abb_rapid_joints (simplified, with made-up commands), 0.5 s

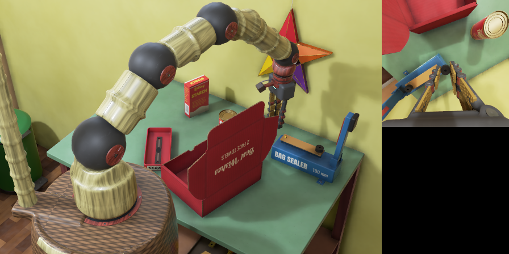R joints 30 54 20 58 1 48 20, 679 -374 148, 0 1 -100, 78 62 1, 25. Torso joints 456. Base. Camera -898 -463 1425, 74 19 -64, 24 -97 -1
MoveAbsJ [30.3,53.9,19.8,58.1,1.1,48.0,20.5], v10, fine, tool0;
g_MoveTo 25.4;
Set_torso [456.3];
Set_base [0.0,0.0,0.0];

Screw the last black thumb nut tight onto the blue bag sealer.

MoveAbsJ [33.1,56.4,19.4,56.1,0.5,47.9,5.0], v100, fine, tool0;
g_MoveTo 17.1;
Set_base [-0.1,-0.1,0.0];
